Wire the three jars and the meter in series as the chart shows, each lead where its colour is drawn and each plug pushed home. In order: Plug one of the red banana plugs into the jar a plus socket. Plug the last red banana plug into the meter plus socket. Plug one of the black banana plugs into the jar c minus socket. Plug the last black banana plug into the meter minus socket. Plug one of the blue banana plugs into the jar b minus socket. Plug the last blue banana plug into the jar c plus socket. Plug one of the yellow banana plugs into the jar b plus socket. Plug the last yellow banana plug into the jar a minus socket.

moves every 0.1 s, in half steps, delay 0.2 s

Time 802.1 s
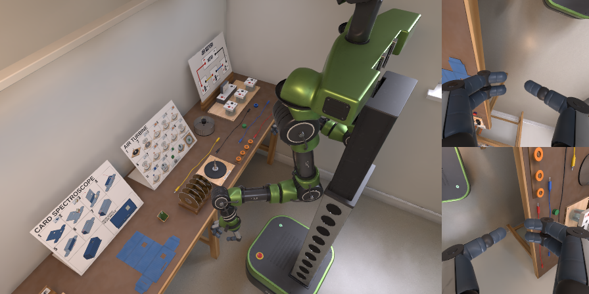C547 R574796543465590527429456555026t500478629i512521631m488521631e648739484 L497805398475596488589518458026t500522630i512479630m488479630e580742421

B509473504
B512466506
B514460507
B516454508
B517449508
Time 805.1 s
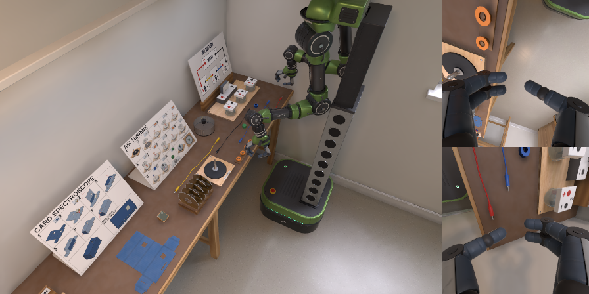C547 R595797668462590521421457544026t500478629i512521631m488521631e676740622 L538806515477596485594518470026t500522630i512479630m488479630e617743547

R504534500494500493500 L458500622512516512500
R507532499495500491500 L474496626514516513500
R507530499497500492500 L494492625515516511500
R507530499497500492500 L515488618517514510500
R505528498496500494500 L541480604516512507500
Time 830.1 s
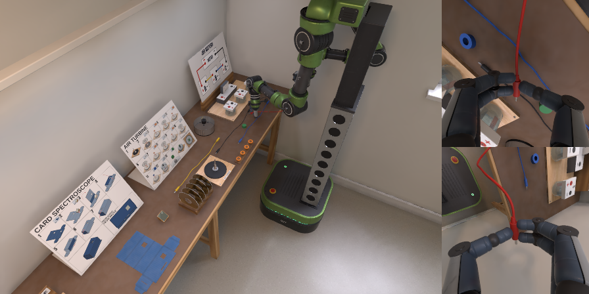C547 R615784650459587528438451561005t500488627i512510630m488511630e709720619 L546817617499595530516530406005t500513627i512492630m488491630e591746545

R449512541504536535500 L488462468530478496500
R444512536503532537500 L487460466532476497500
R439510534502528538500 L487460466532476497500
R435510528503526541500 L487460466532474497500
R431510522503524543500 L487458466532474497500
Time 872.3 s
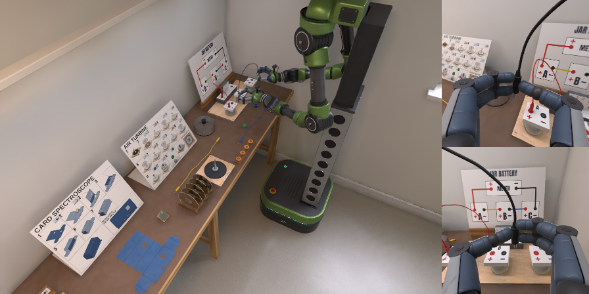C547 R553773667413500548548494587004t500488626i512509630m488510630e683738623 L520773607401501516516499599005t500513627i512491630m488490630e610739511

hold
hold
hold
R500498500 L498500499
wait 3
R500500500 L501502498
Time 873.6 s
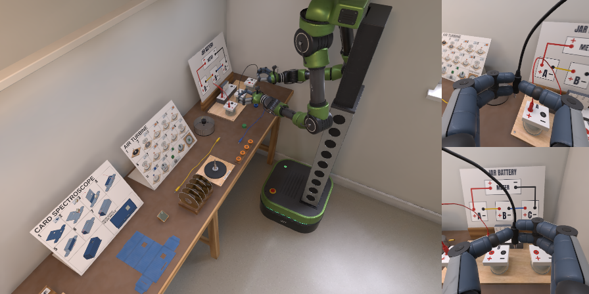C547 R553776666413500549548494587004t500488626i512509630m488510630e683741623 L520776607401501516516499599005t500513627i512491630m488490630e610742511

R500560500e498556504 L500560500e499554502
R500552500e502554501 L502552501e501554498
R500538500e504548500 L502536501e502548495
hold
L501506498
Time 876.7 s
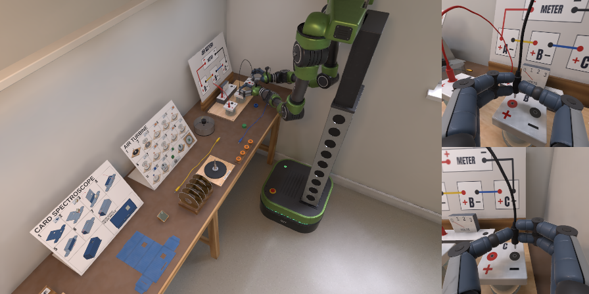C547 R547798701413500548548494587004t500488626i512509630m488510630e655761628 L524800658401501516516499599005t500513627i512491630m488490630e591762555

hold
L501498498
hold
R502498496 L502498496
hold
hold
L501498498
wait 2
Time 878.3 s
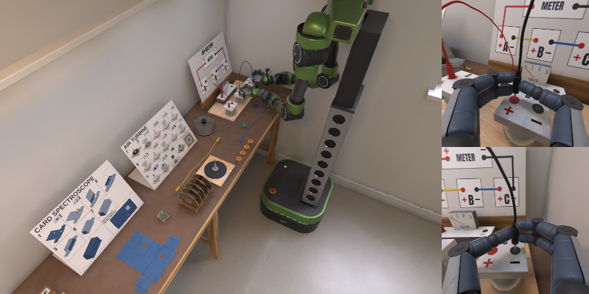C547 R548800700413499549549493587004t500488626i512509630m488510630e655762629 L524802657401501517517499599005t500513627i512491630m488490630e591761555

R501510498 L501510498
hold
hold
R501502498
hold
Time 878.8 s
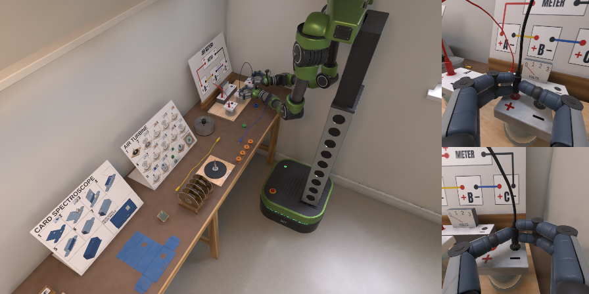C547 R548802700413499549549493587004t500488626i512509630m488510630e655762629 L524804657401501516516499599005t500513627i512491630m488490630e590761557

hold
R503506499 L501502498
R503510499 L501504498
R501514498 L501506498
R501516498
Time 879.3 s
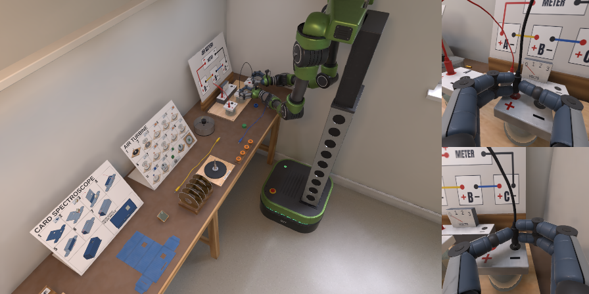C547 R548803700413499549549493587004t500488626i512509630m488510630e654762630 L524804657401501517516499599005t500513627i512491630m488490630e590761557

R502518496
R503520497
L501502498
R503512499
R501508498 Lt500492496i500508495m500506497
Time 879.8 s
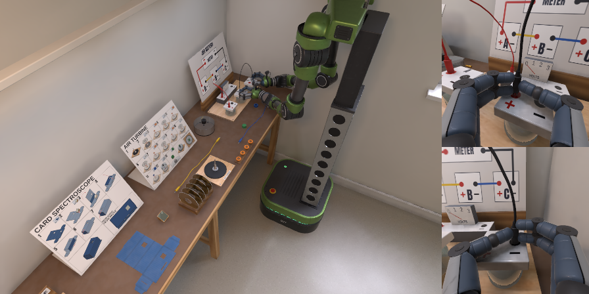C547 R548805700413499549549493587004t500488626i512509630m488510630e654762631 L524805657401501516516499599005t500513627i512491630m488490630e590761557

R501504498 L500500500
R501498498
R503496499 L500498500
R503494499 L501498498
hold
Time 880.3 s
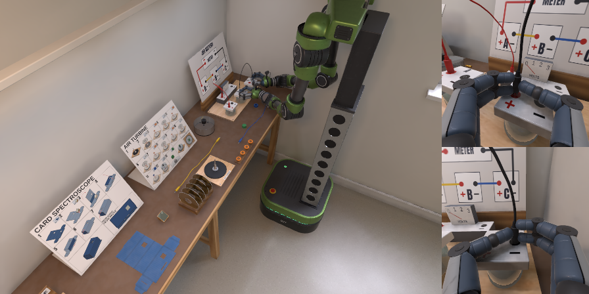C547 R548805700413499549549493587004t500488626i512509630m488510630e654762630 L524805657401501516516499599005t500513628i512491630m488490630e590761557

R501496498
L501498498500500500500
hold
hold
hold
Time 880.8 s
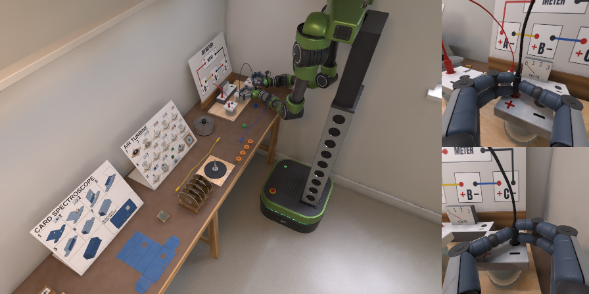C547 R548805700413499549549493587004t500488627i512509630m488510630e654762630 L524805657401502517517499599005t500513628i512491630m488490630e590761557

Rt500507497m500493497 Lt500495498i500505498m500504498
Rt500502499i500500498m500499498 Lt500499500i500501500m500501500
Rt500495502i500507500m500506500 Lt500501500i500499500m500499500
Rt500491503i500510501m500510501 Lt500502500i500498500m500498500
Rt500491503i500510501m500510501 Lt500503499i500497499m500496499
Ri500506501m500506501 Lt500507500i500492499m500491500
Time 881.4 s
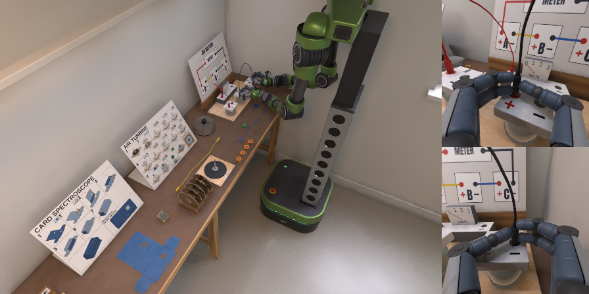C547 R548804700413499549549493587010t500485628i512513630m488513630e654762630 L524805657401502517517499599008t500514628i512489631m488489631e590761557

Rt500498500i500502500m500502500 Lt500507501i500492500
Lt500503501m500495500
Rt500501500
Lt500500501
R507498494 L501498498497500497500
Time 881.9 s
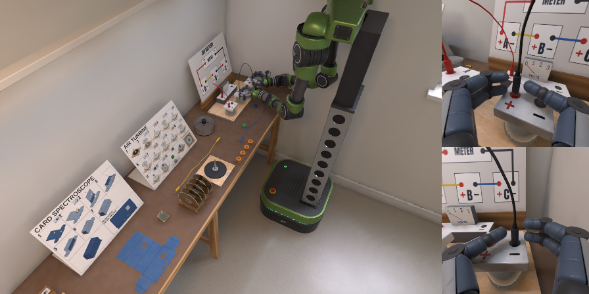C547 R548804700413499549549493587024t500479630i512520631m488520631e654762630 L524805657401502517517499599023t500521629i512481631m488480630e590761557

R518498489 L501498498495498487500
R531500481 L501496498491498476500
R538500478 L503494499489498471500
R542500475 L503494499487500470500
R542502475 L502494501488500468500
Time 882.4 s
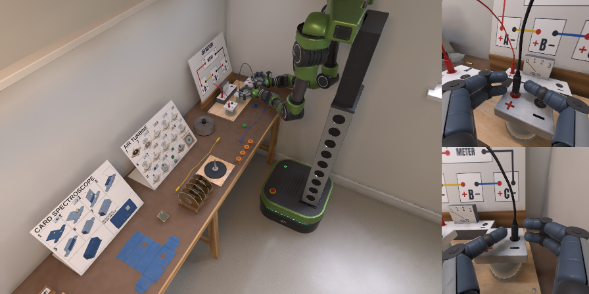C547 R553804697413499549549493587024t500479630i512520631m488520631e656761627 L524805657402515515515503599024t500521629i512480631m488480630e591762554

R538506478 L502494501488500468500
R532512482 L502494501488498468500
R529522485 L502494501488498468500
R527530484 L502494501488498468500
R524530485 L502496501491500472500
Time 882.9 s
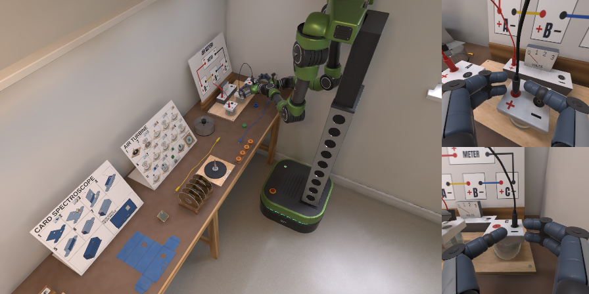C547 R559807693413499549549493587024t500479630i512520631m488520631e659760622 L524804657407535512515507599024t500521629i512480631m488480630e591762552

R517520488 L504498502493500481500
hold
hold
L501498498
hold
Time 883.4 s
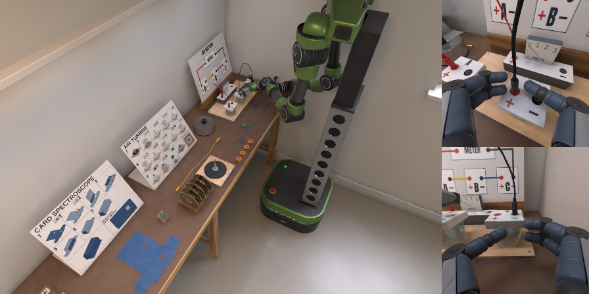C547 R562811692413499549549493587024t500479630i512520631m488520631e659760621 L524804658412547509516510598024t500521629i512480631m488480630e591762552

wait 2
Lt500497500i500503500m500502500
L501496498502502501500t500495500i500505500m500505500
Lt500495500i500505500
L502498496t500495500i500505500m500505500
L502498496500500500500t500495500i500505500m500505500
Lt500495500i500505500m500505500
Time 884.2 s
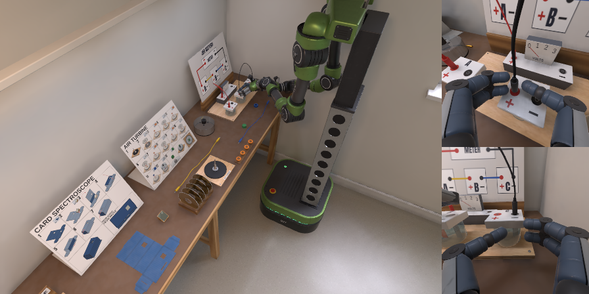C547 R562811692413499549549493587024t500479630i512520631m488520631e659760621 L524804658412547510517510598015t500516629i512485631m488485630e591762552

Lt500495500i500505500m500505500
L501500498t500501500i500500499m500505500
Lt500498499i500502499m500501500
Lt500495496i500504497m500503497
Lt500491495i500506497m500505496
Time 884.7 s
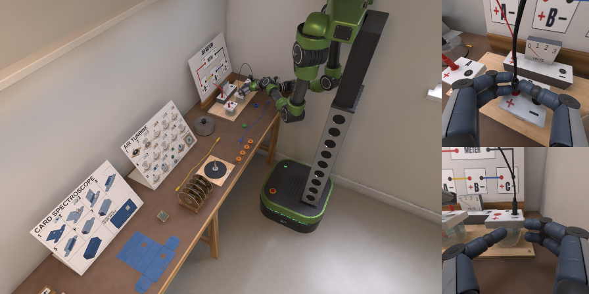C547 R562811692413499549549493587024t500479630i512520631m488520631e659760621 L524804658412547510517510598007t500513630i512488631m488490631e591762552

Lt500491494i500507496m500507495
L501498498t500492495m500507496
L501494498
L501490498
L503484499
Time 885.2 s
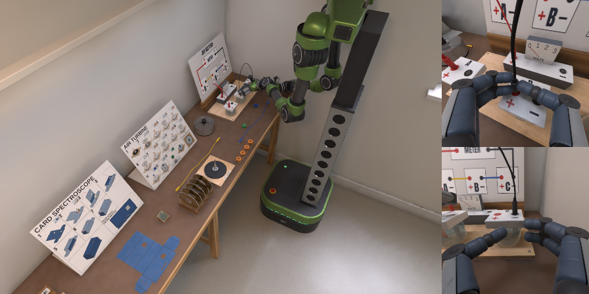C547 R562811692413499549549493587024t500479630i512520631m488520631e659760621 L524804658412547510517510598004t500511628i512489630m488489631e591762552

L503482499
L503478499
L501476498
L501480498
hold
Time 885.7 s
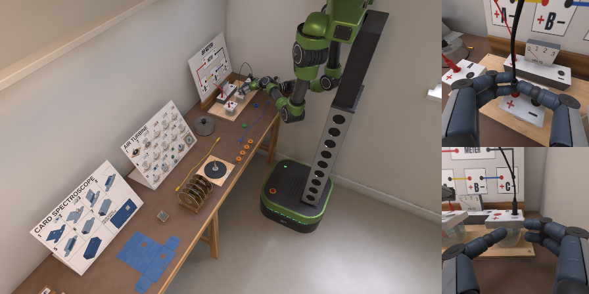C547 R562811692413499549549493587024t500479630i512520631m488520631e659760621 L524800658412547510517510598004t500510628i512489630m488489631e591762552

L501494498
hold
hold
hold
L493484521498500499500
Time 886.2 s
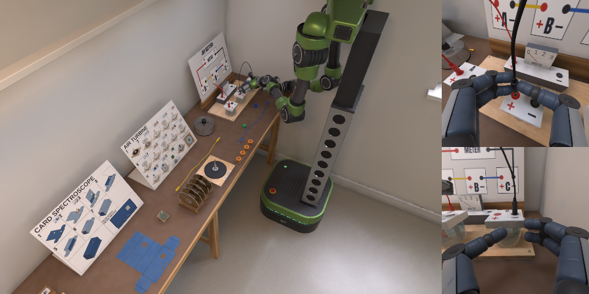C547 R562811692413499549549493587024t500479630i512520631m488520631e659760621 L524799658412547510517510598004t500510628i512489630m488489631e591762551

L483472547
L472472573496500500500
L468484586
L464492594496500500500
L465498596496500498500
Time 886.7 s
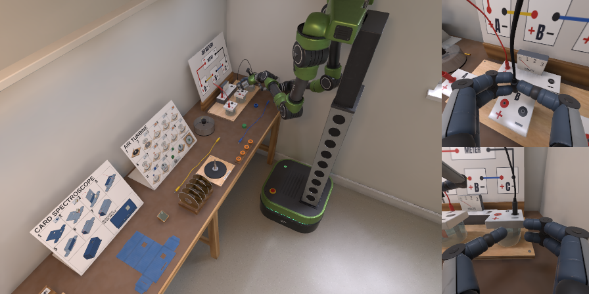C547 R562811692413499549549493587024t500479630i512520631m488520631e659760621 L520795668412547509517512598004t500510628i512489630m488489631e588760562

L465504596496500498500
L466514590496500498500
L473538574496500498500
L482556549
L491552525498502499500
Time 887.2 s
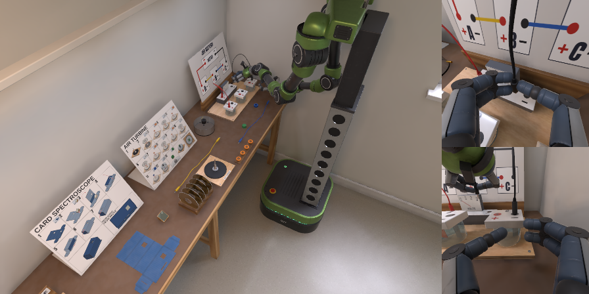C547 R562811692413499549549493587024t500479630i512520631m488520631e659760621 L513798687413548507516515598004t500510628i512489630m488489631e581752585

L496534509
L500518500
L501510498
L501506498
hold
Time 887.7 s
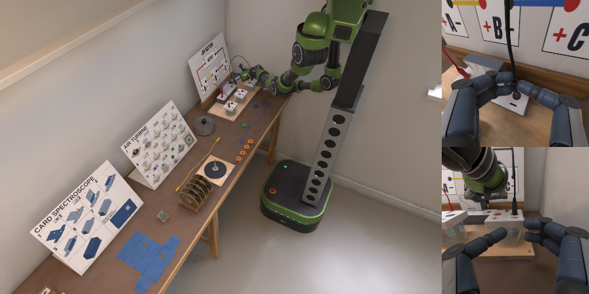C547 R562811692413499549549493587024t500479630i512520631m488520631e659760621 L511806691413548507517516597004t500510628i512489630m488489631e579748591

hold
hold
hold
L503508499
L503516499499500502500
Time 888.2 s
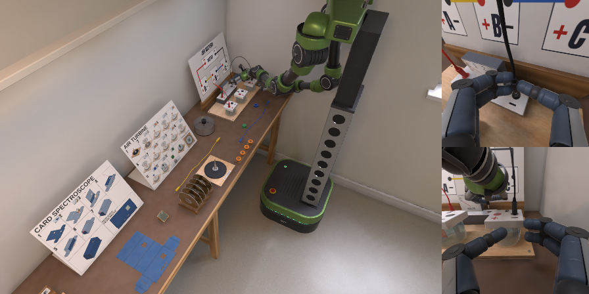C547 R562811692413499549549493587024t500479630i512520631m488520631e659760621 L511806691413548507517516597004t500510628i512489630m488489631e579747591

L502518501
L500514500
L500510500
L501510498
L502510496500498500500
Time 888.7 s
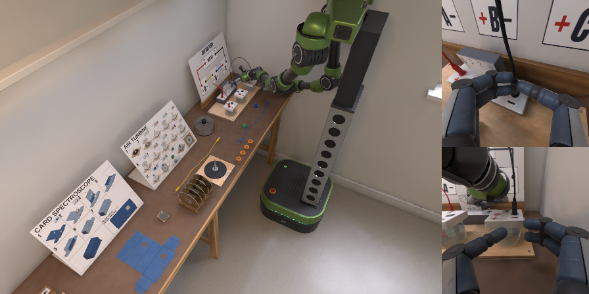C547 R562811692413499549549493587024t500479630i512520631m488520631e659760621 L511809692412548507517516597004t500510628i512489630m488489631e579746594

L502512496
hold
hold
hold
hold
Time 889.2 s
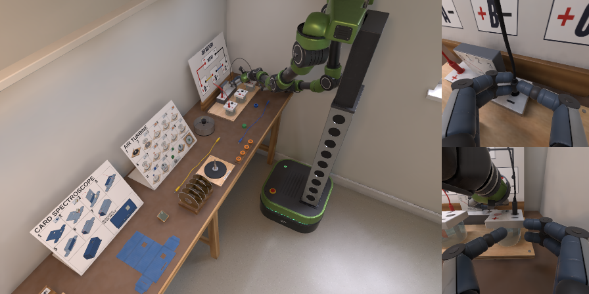C547 R562811692413499549549493587024t500479630i512520631m488520631e659760621 L511811691412547506516517597004t500510627i512489630m488489631e578744596

L502504496
L502508496
L502514496
L502518496
L502520496
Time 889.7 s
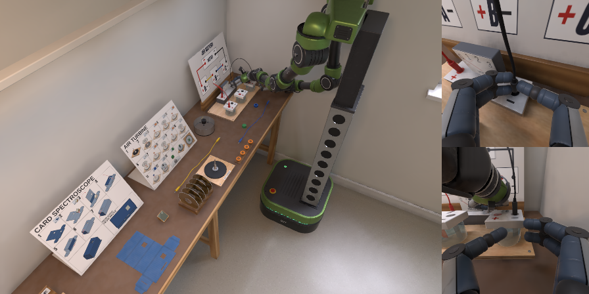C547 R562810691413499549549493587024t500479630i512520631m488520631e659760621 L511812691412547506516516597004t500510627i512489630m488489631e578744597

L502520496
L501516498
hold
L502510496
L502504496
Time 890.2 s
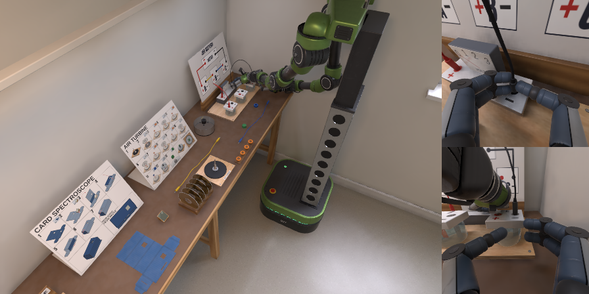C547 R563810691413499549549493587024t500479630i512520631m488520631e659760621 L511813692412547506516516597004t500509626i512487630m488488631e577742599

L502500496
L502496496
hold
L502496496
L502496496500500500500
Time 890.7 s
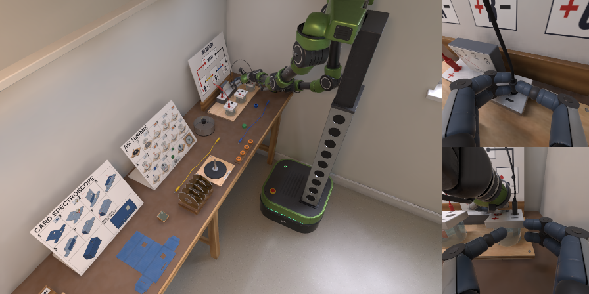C547 R562811692413499549549493587024t500479630i512520631m488520631e659760621 L511813692412548506516517597004t500509627i512488630m488488631e578743597

hold
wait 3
Lt500496498i500507497m500506496
Lt500502500i500501499m500500498
Lt500509502i500495500m500494499
Lt500511502i500492500m500492500
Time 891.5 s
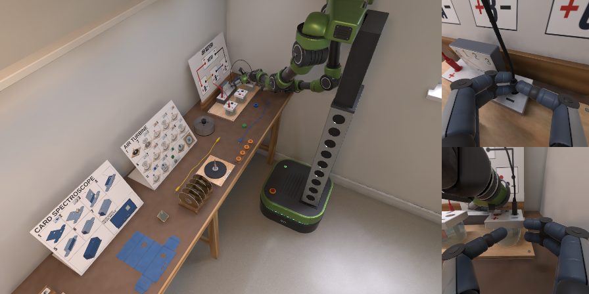C547 R562811692413499549549493587024t500479630i512520631m488520631e659760621 L511813691412548506516517597005t500510627i512488631m488488631e578744597

Lt500510502i500492500
Lt500505501i500495500
Li500499500
hold
L515490496
L543476493
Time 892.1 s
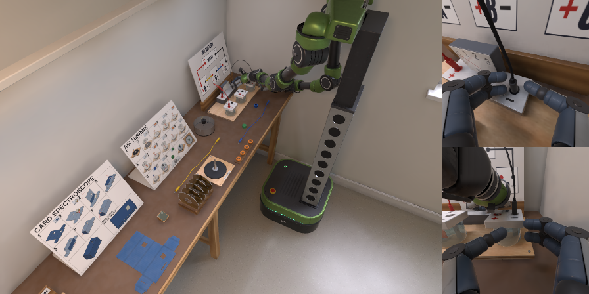C547 R562811692413499549549493587024t500479630i512520631m488520631e659760621 L512813692412548506516517597024t500521629i512480631m488481631e578744597

L561460481
L565450463
L548446443
L529448425
L514454414
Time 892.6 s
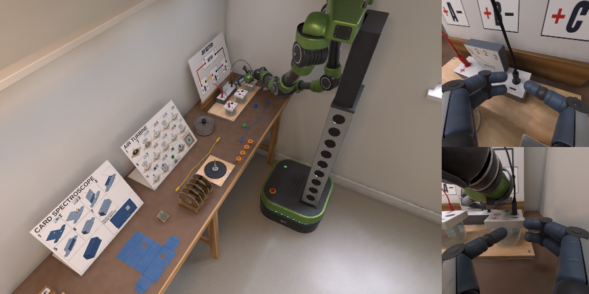C547 R562811692413499549549493587024t500479630i512520631m488520631e659760621 L521807688412548506516517597024t500521629i512480631m488480631e584752585

L513462407
L522470407
L533476407
L544482412
L552488414
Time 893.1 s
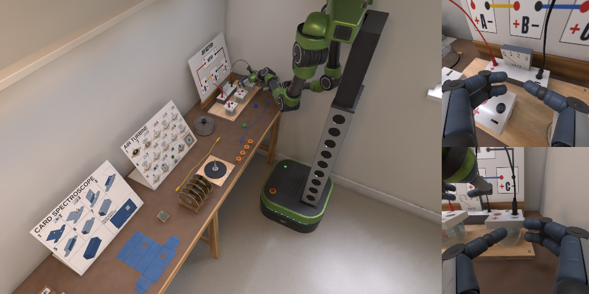C547 R562811692413499549549493587024t500479630i512520631m488520631e659760621 L525799671413548507516516597024t500521629i512480631m488480631e589760564

L555492417
L557494418
L548494432
L530496457
L514498480
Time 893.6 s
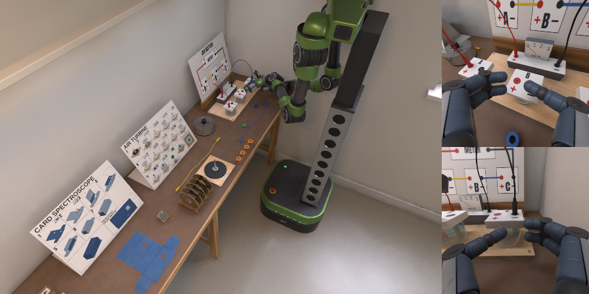C547 R562811692413499549549493587024t500479630i512520631m488520631e659760621 L536797653413548507516516597024t500521629i512480631m488480631e593762545

hold
hold
hold
hold
L501498498
